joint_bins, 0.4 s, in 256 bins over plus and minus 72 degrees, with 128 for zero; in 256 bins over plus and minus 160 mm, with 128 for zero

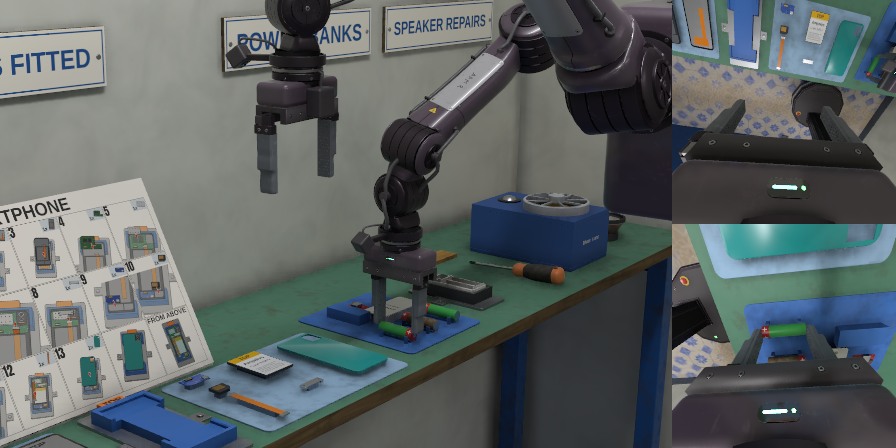R joints 96 -6 -126 76 -55 14 -90, 470 51 30, 0 0 -100, 100 -9 0, 63. L joints -11 135 12 109 -70 40 126, 425 381 327, 0 0 -100, 0 -100 0, 110. Torso joints 751. Base. Camera -376 1479 614, 54 -80 -25, -83 -56 1

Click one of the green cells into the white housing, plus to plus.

129 128 129 129 127 128 128 123 128 128 128 128 128 128 128 255 128 128 128 128
